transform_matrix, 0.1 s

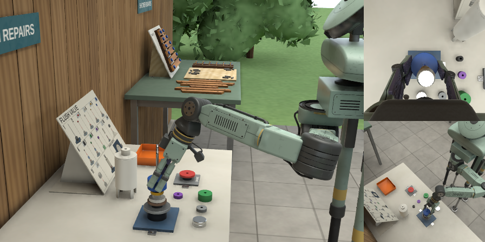R 700 144 134, 45 0 -89, 0 -100 0, 57. Base. Camera 496 1372 691, 11 -95 -29, -99 -12 2
matrix: 0.893 -0.003 0.451 0.700 -0.001 -1.000 -0.005 0.144 0.451 0.004 -0.893 0.134; gripper: 0.057
base: 0.000 0.000 0.000

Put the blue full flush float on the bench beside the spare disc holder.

matrix: 0.893 -0.003 0.450 0.700 -0.001 -1.000 -0.004 0.144 0.450 0.003 -0.893 0.167; gripper: 0.046
